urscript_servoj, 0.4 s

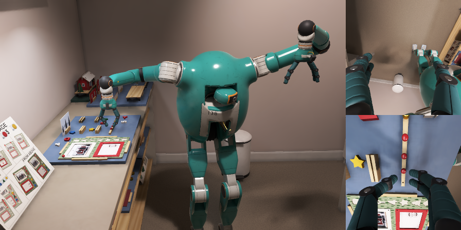R joints -56 26 69 124 -101 95 56, -51 -575 67, 0 0 -100, 7 100 0, 24, tips 0 -21 146, 12 20 147, -12 20 147. L joints -54 107 108 123 -55 109 -41, 268 348 335, 0 0 -100, 0 -100 0, 126, tips 0 75 145, 12 -74 147, -12 -74 147. Torso joints 445. Base. Camera 1666 -434 745, -93 11 -35, 13 99 -3
servoj([-0.9784, 0.4570, 1.1979, 2.1564, -1.7711, 1.6561, 0.9802]) # right
rq_move(206) # right
set_thumb([0.000, -0.021, 0.146]) # right
set_index([0.012, 0.020, 0.147]) # right
set_middle([-0.012, 0.020, 0.147]) # right
servoj([-0.9450, 1.8625, 1.8882, 2.1526, -0.9583, 1.8961, -0.7092]) # left
rq_move(0) # left
set_thumb([0.000, 0.075, 0.145]) # left
set_index([0.012, -0.074, 0.147]) # left
set_middle([-0.012, -0.074, 0.147]) # left
set_torso([0.445])
set_base([0.000, 0.000, 0.0000])

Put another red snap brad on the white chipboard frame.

servoj([-0.9516, 0.4426, 1.1361, 2.1497, -1.8363, 1.6259, 0.9865]) # right
rq_move(223) # right
set_thumb([0.000, -0.016, 0.145]) # right
set_index([0.012, 0.016, 0.146]) # right
set_middle([-0.012, 0.016, 0.146]) # right
set_base([0.000, 0.000, -0.0002])
